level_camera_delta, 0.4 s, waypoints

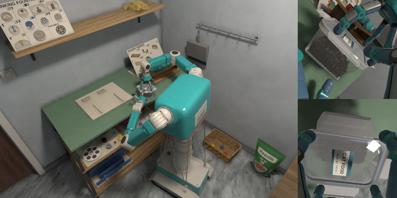R -91 1066 1475, 0 100 0, 52 0 -85, 118, tips 0 -66 123, 66 0 123, 0 66 123, -66 0 123. L -116 1087 1380, 25 9 96, 1 -100 9, 66, tips 0 40 120, 94 0 111, 0 -40 120, -94 0 111. Base. Camera 1167, -5 64 77, 100 7 0

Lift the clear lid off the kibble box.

R500505499500500500501t500499500i501500499m500500500r500500500 L500499500500500500501t500499500i503500497m500500501r497500497 B500500500
